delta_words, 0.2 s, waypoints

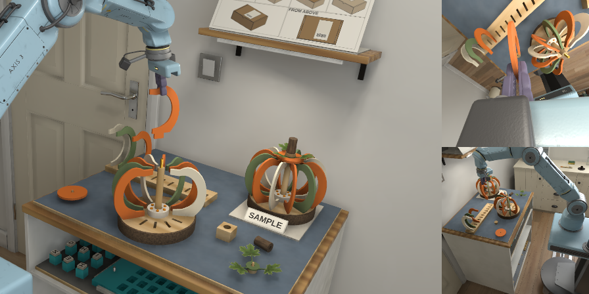R -130 279 1169, 14 98 10, 59 0 -81, 5. Base. Camera 610, 4 34 94, 99 -12 0

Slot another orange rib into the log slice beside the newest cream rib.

R right 26 up 9 near 58 cw 17 close 5 B500500500
